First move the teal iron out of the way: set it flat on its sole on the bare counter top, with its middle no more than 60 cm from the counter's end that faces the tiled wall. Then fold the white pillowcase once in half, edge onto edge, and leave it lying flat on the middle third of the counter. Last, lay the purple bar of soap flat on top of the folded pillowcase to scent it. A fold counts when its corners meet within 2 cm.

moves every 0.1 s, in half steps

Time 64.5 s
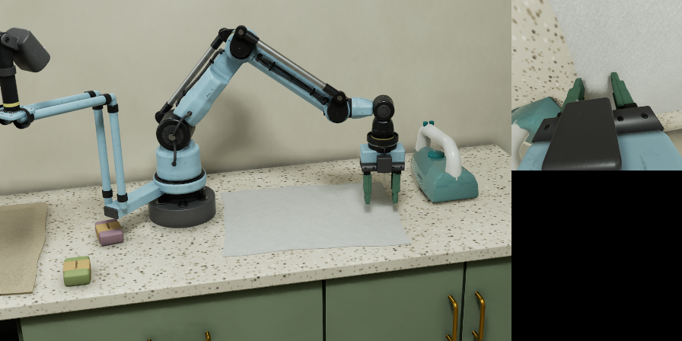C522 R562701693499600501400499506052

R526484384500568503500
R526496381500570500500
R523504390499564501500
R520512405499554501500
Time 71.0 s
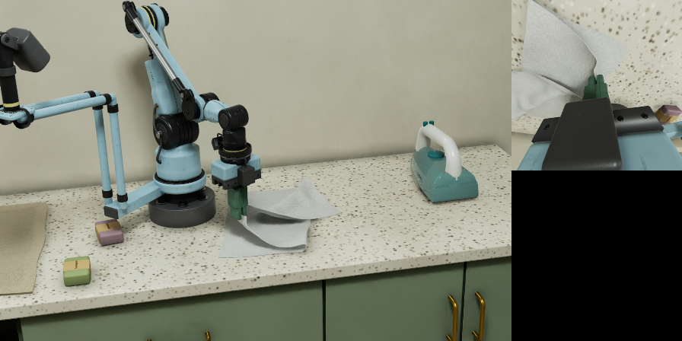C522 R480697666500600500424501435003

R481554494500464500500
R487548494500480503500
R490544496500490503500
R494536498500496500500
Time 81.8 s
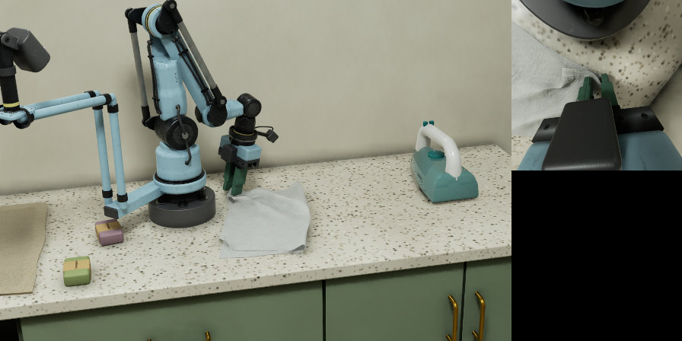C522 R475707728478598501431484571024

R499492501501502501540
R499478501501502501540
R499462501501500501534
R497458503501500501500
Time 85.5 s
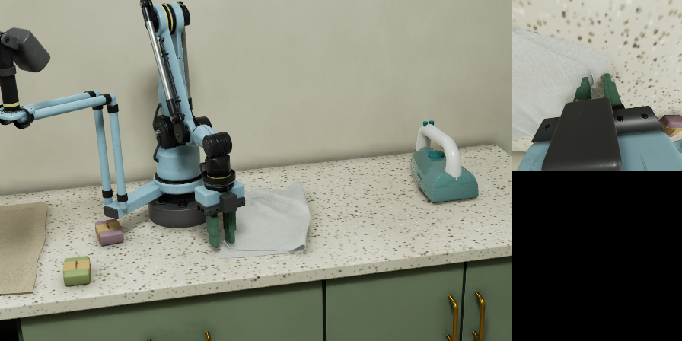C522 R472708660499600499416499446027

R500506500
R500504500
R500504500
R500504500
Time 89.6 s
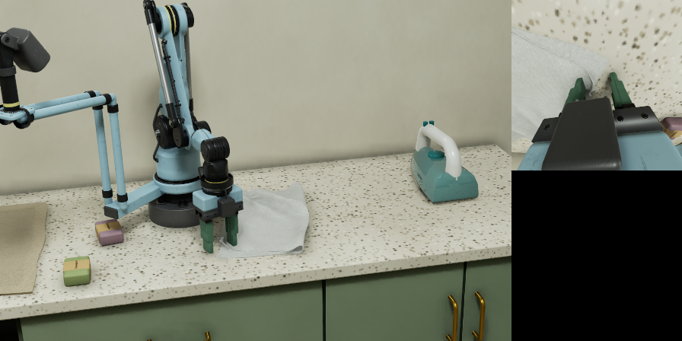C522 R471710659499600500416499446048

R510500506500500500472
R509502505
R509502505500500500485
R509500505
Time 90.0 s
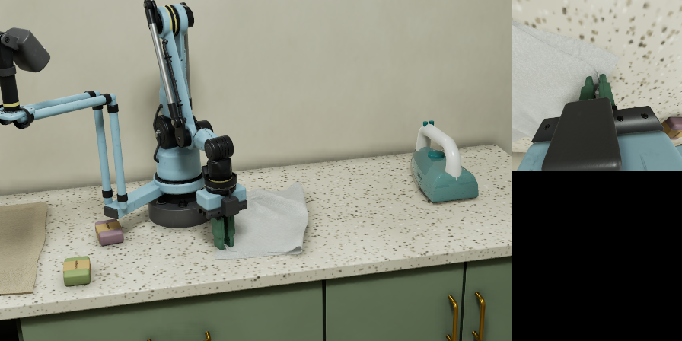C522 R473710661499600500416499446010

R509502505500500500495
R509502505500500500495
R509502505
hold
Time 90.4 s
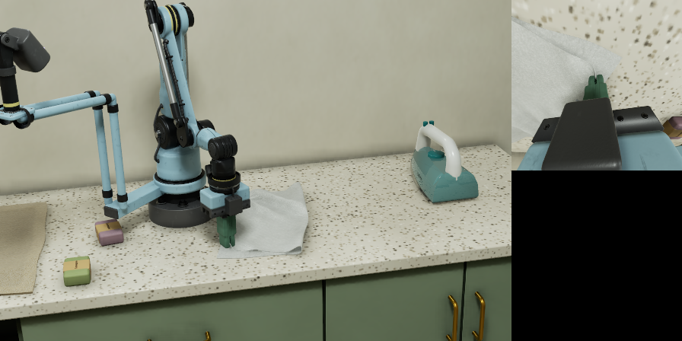C522 R475710662499600500416499446002

R501502501
hold
hold
R500482500
R500466497501498499500
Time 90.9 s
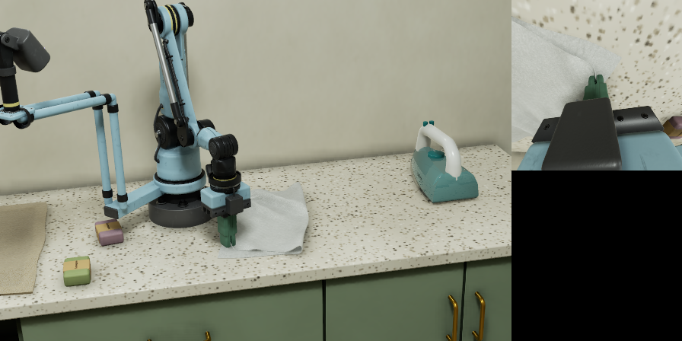C522 R475708662499600500416499446002

R499466489500488500500
R502476477500480500500
R503492470500476500500
R502506467500476500500
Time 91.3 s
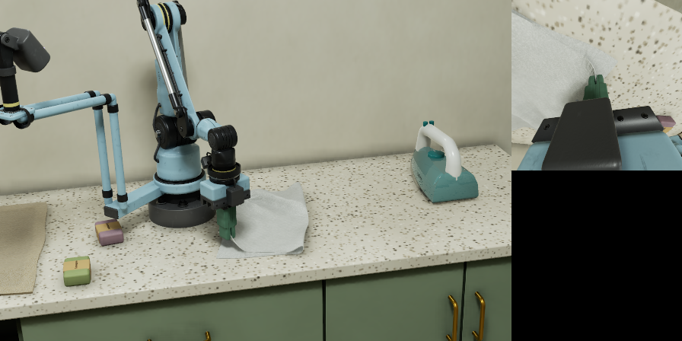C522 R475703658499600500422500437002

R501516474500484500500
R501518484500492500500
R501512496
R501506499
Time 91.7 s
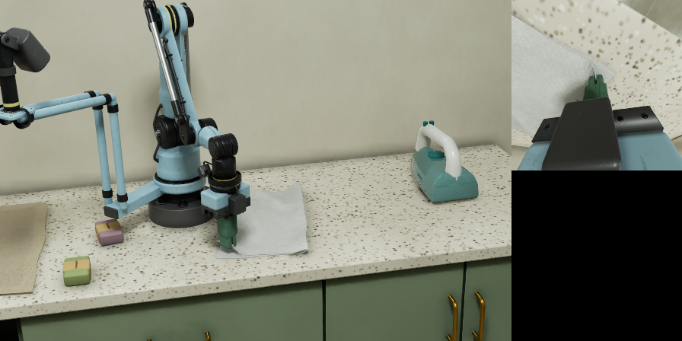C522 R475706654499600500427500431002

hold
hold
hold
R497508497
R495514493500500500508
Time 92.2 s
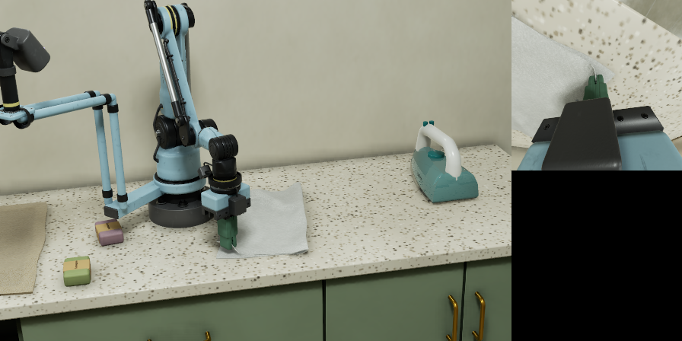C522 R475707654499600500427500431002

R494512492
R491504492500500500518
R491500492
R491498492
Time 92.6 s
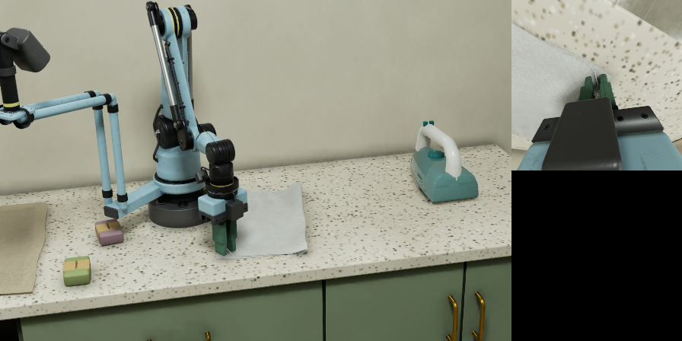C522 R474709652500600500427500431020

hold
R499494499500500500540
R500478500500500500540
R500462500500500500538
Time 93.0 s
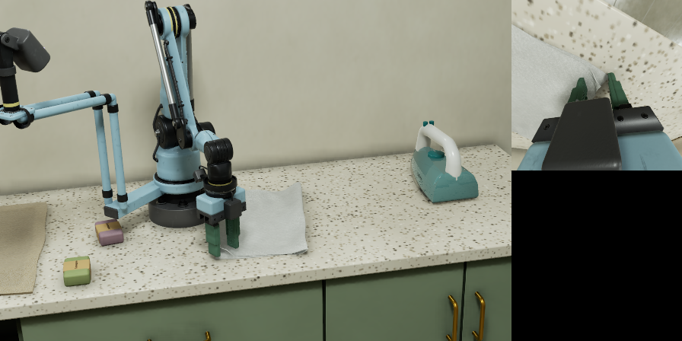C522 R473707652500600500427500431049

R500458500
R500466500
R500480500
hold
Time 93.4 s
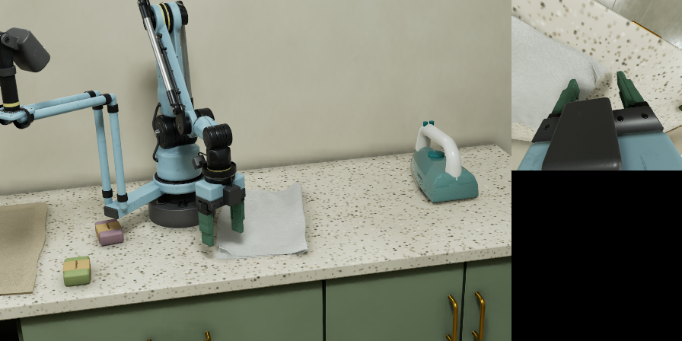C522 R473700652500600500427500431072

hold
hold
R514502515499500501460
R530504529499500501460
R542508543496500502460
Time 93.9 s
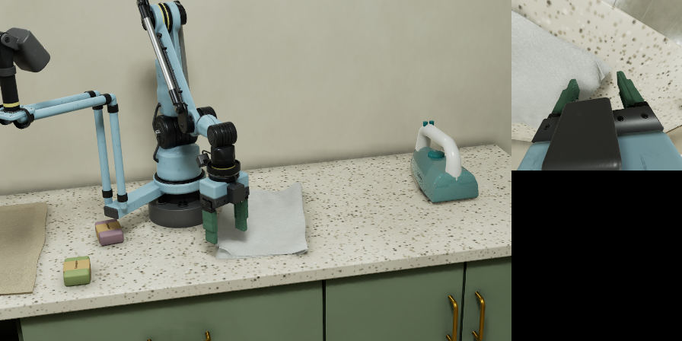C522 R476700655499600500427499431070

R544512544496500502460
R532522534499500501460
R520530520500500500471
R509534508
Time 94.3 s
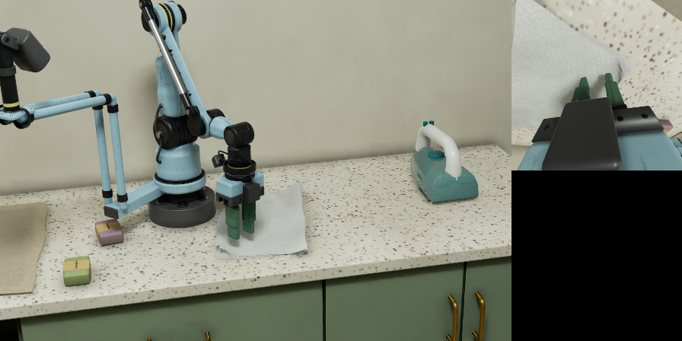C522 R483704661498600498427497431032

R503530503
R500522500
R500512500
R500506500
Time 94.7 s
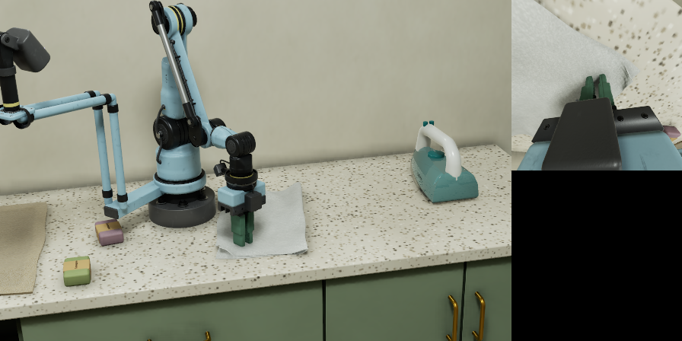C522 R483709662498600498427497431012

R500506500
hold
R499504499500500500513
R496502496
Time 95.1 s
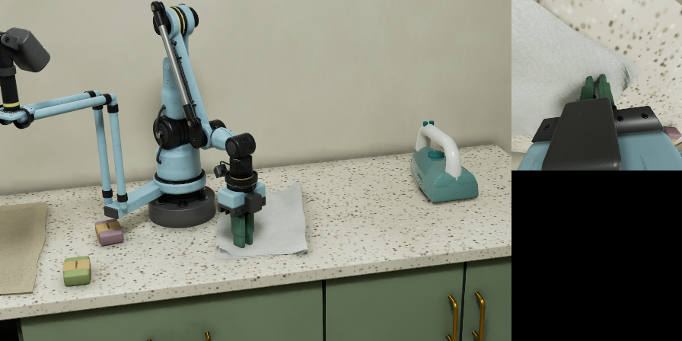C522 R483710662498600498427497431012

R491502492500500500525
R488502489
R487502488500500500537
R488502489
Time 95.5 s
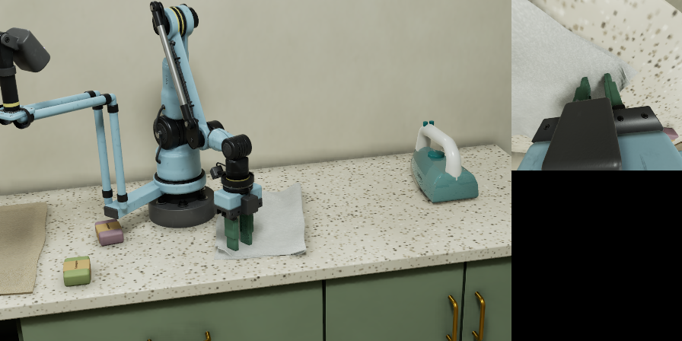C522 R481710660498600498427497431036

R490502491500500500526
R490502491
R490502491499500501513
R488502489
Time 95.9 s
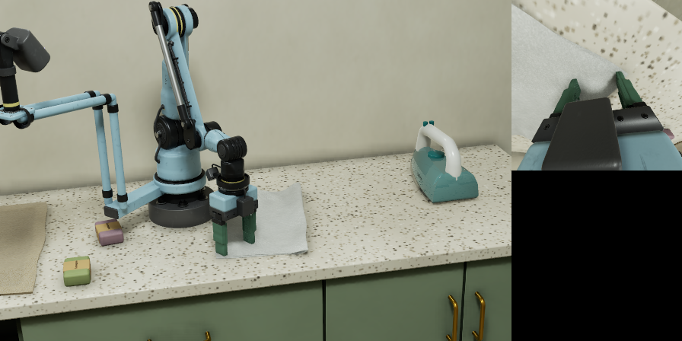C522 R479710658498600498427498431074

R490502491
R491502492
hold
hold
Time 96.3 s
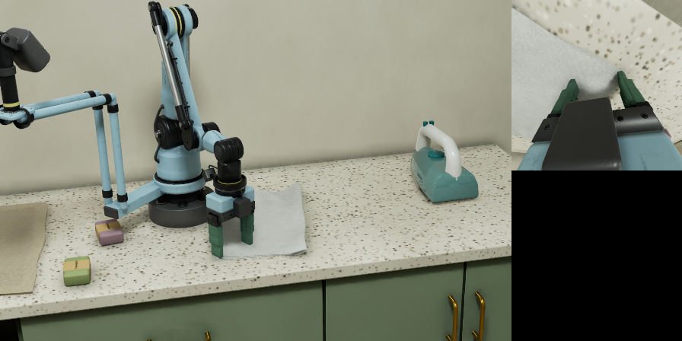C522 R477710657499600498427498431075

R499500499
R497486497
R494470495
R493458493
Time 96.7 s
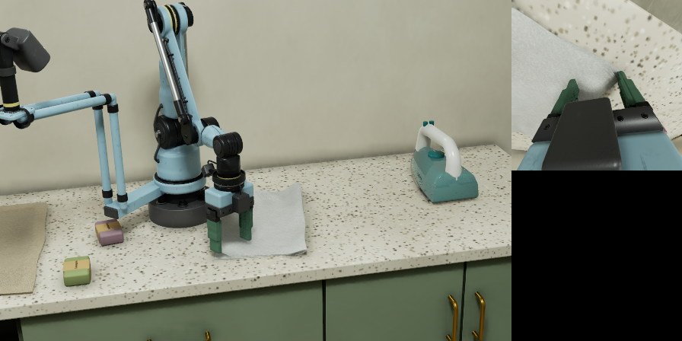C522 R477706656498600498427497431074

R493456493
R494464495
R496474496
R499486499
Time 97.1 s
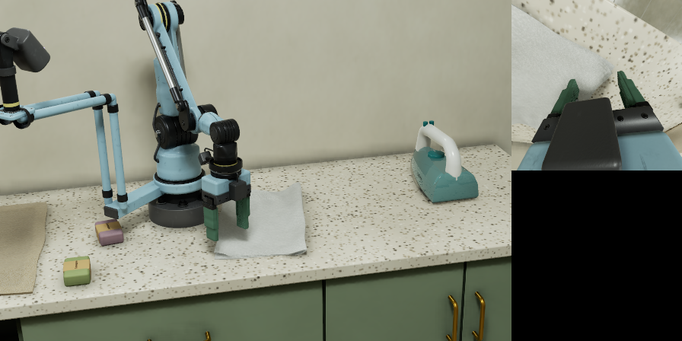C522 R475699655498600498427497431074

hold
R500500500
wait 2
R481498483502498507520
R460494464504498517500
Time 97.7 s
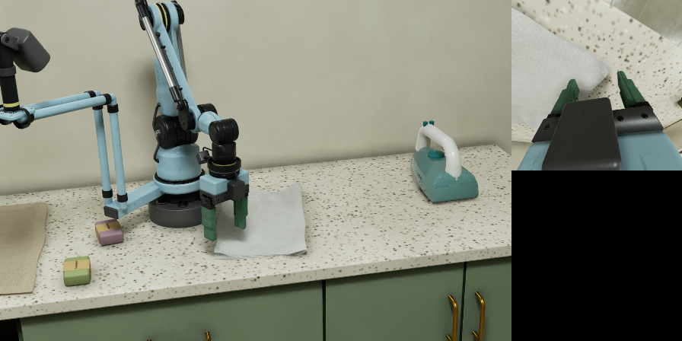C522 R473698653495600499428495431074

R432488444507498528500
R413486436510496533500
R396486434515496537500
R387488440519496539500
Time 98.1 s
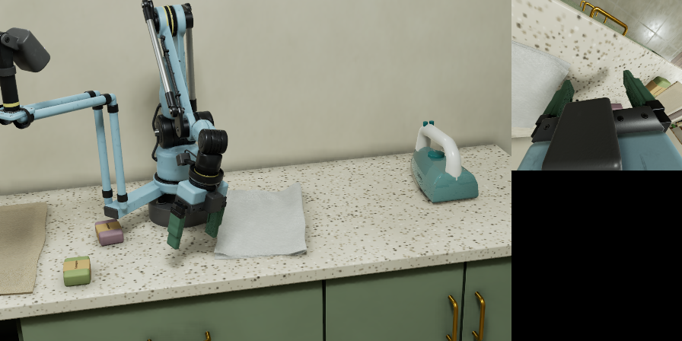C522 R455696640472596507432485428094

R384492450523498537500
R379496459527498532500
R376498467530500529500
R375500477533500526500
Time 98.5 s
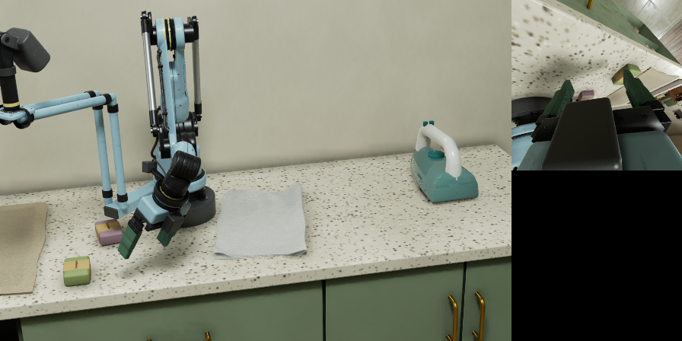C522 R430695632452584524436485425094

R375504487534500525500
R378506496535502521500
R393506503534504516500
R408506507529504512500
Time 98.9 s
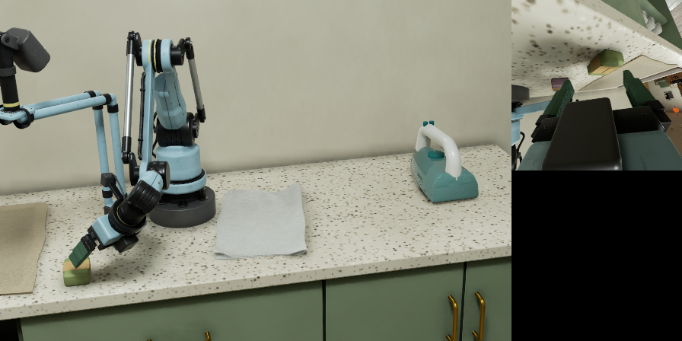C522 R407696631443570544436496424094

R432506507522502509500
R455504505516500506500
R477502501
hold
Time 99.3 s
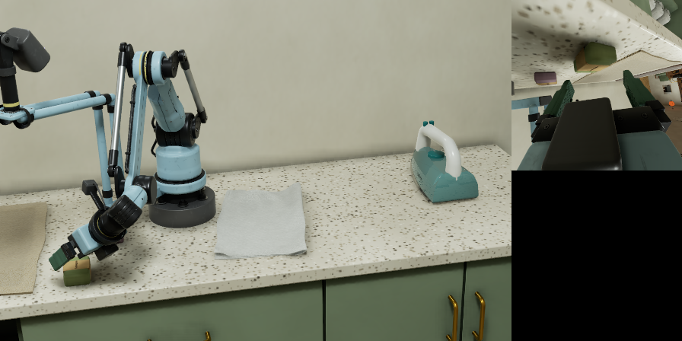C522 R399697632441563551435501424094

hold
hold
R492512509503498505500
R484524515506496511500
R487530512506496508500
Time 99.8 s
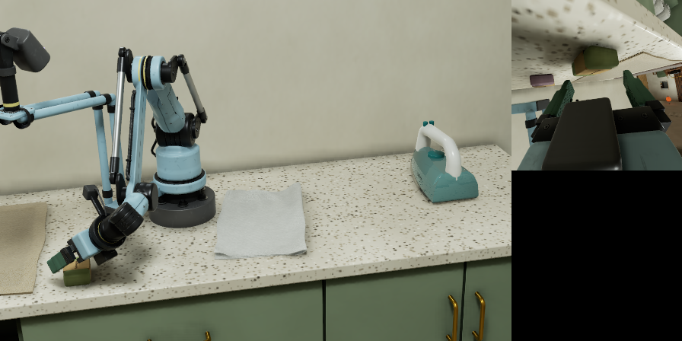C522 R397700634437559551437499423094

R493532505504496504500
R499530501
R500528500500500500492
R504518498497502497500
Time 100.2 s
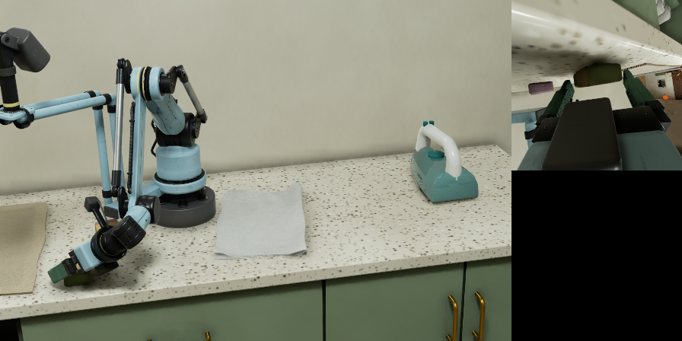C522 R396706634436558551437500422094

R506510500496504496484
R511502499494504495500
R515502498493506493490
R518502498491506492490
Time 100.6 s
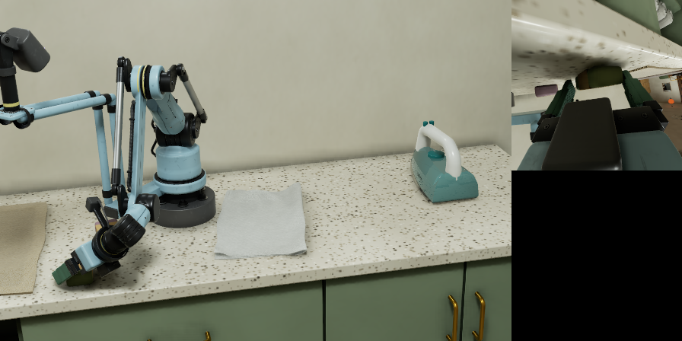C522 R399706634440562551435500424079

R520502499490506491490
R518500500491506492485
R517500499492508491478
R515500498494508492500
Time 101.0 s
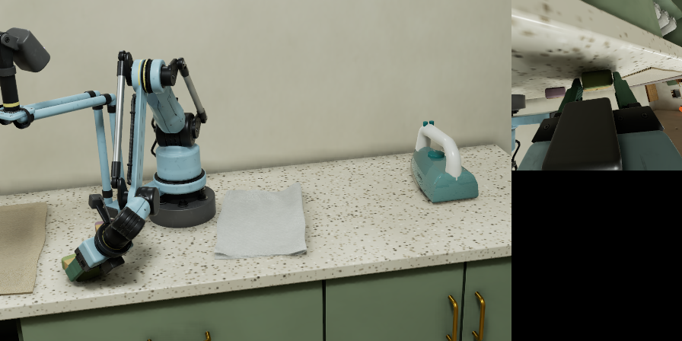C522 R402706634447569550431499428058

R514500499494506492495
R511500499496504496500
R507500501497502497500
R503500500499502499500
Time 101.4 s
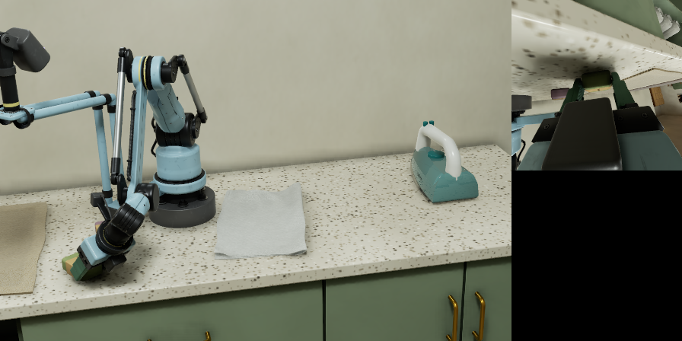C522 R405706634450572549429499429054

hold
hold
R500500500500500500489
hold
hold
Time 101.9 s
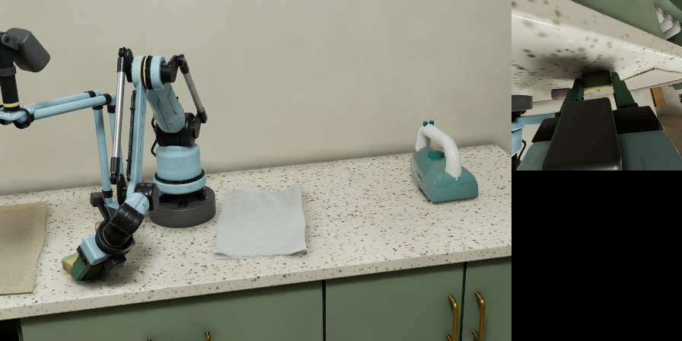C522 R405706634451572549429499430052

hold
hold
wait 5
R501490501496506504500
R501480501492514509500
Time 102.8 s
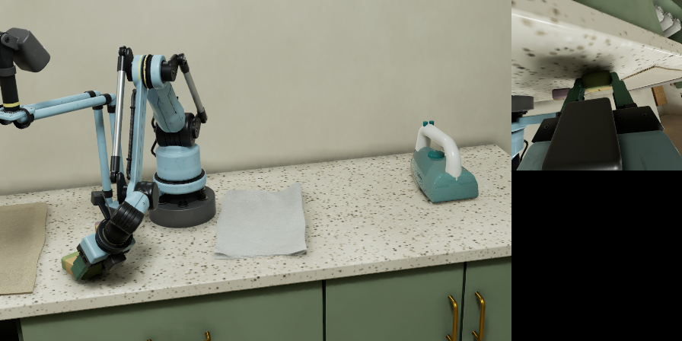C522 R405705634451572549427497432052

R501480501485520514500
R499486501481522518500
R497490503480524520500
R497492503481526521500
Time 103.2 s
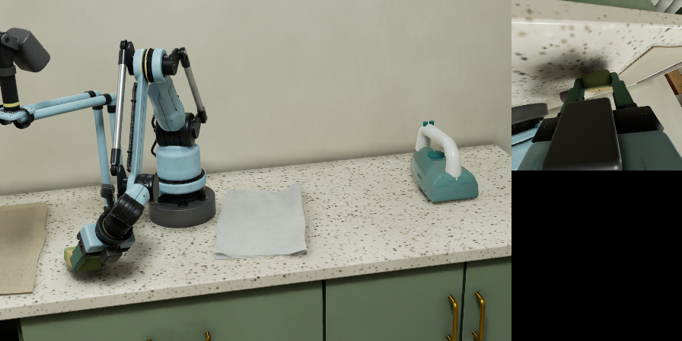C522 R404702634450572548418479446052

R498492506484528521500
R498492509483528522500
R496490513483528522500
R495490517483526522500
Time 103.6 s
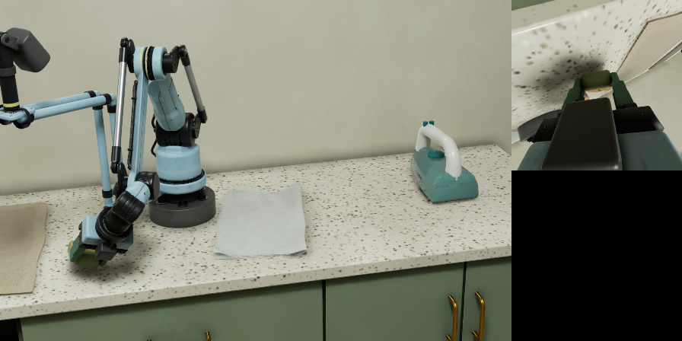C522 R404701636449570549414461467052

R496490523481522521500
R495492530480516520500
R492492533479512521500
R492490536477510523500
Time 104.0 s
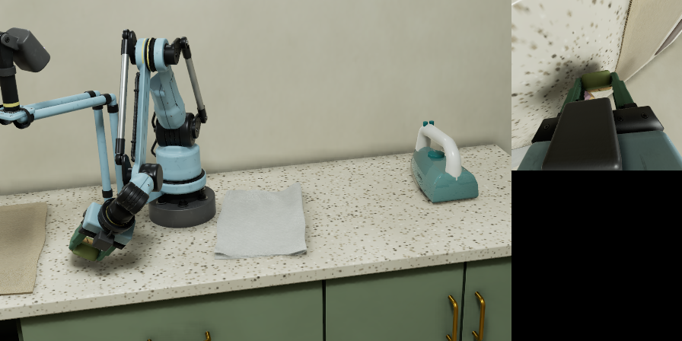C522 R402699643444570544419444484052

R492490536475510526500
R492490536475508526500
R492492533477506523500
R493494529481506518500
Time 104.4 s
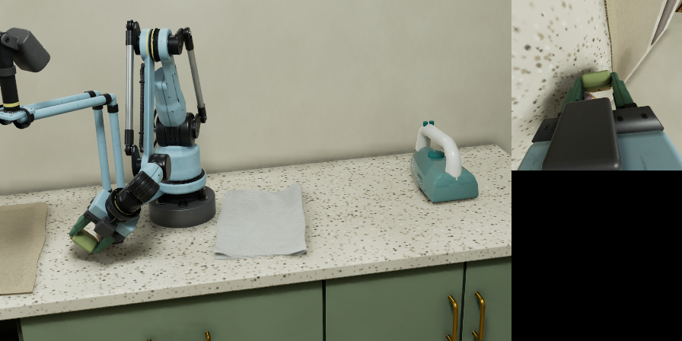C522 R401697650434566536429430499052

R497496516489504512500
hold
hold
hold
R497498516492502503500
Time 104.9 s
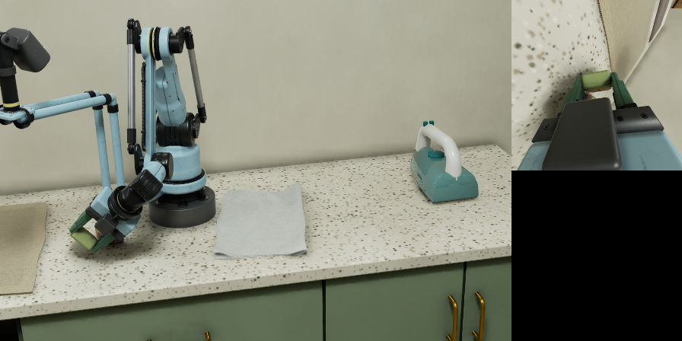C522 R400697651432565534431428502052

R495496533484504509500
R494494540479506511500
R495494539481506510500
R496496534483506507500
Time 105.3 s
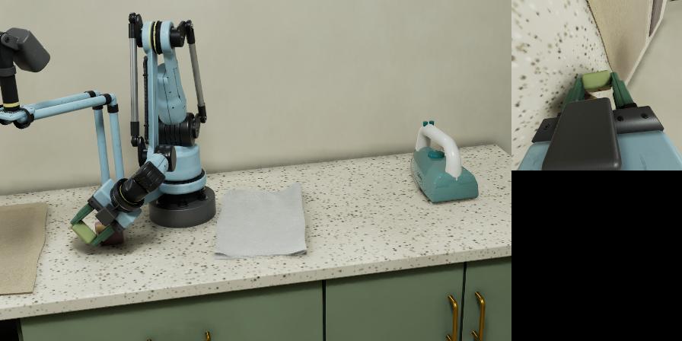C522 R399696658429565528436424514052

R496498531486506504500
R501498525494506500500
R508500521501506499500
R516502515507514498500
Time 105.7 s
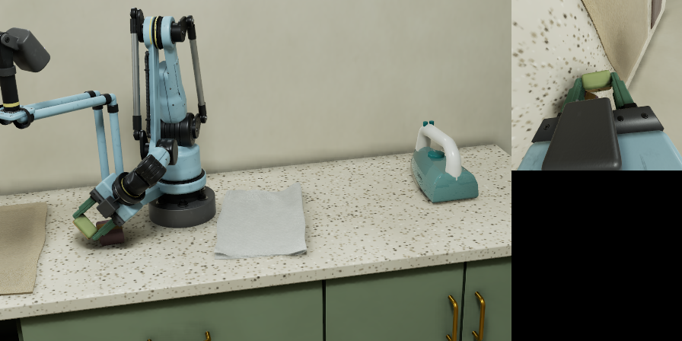C522 R400696663430566528438425521052

R521504513510524495500
R520506507512524492500
R519506503512518489500
R513504501508510494500
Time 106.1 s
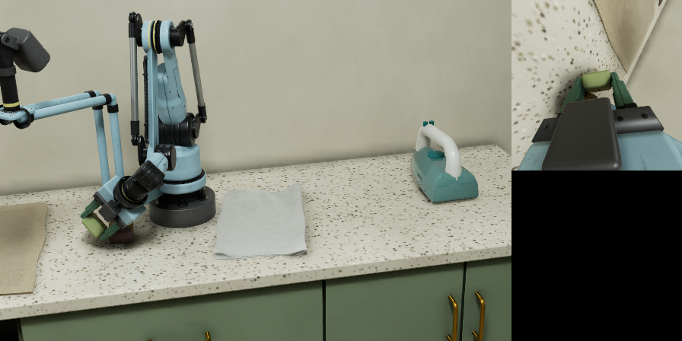C522 R404697665438566542437426524052

hold
hold
hold
R506502500506498490500
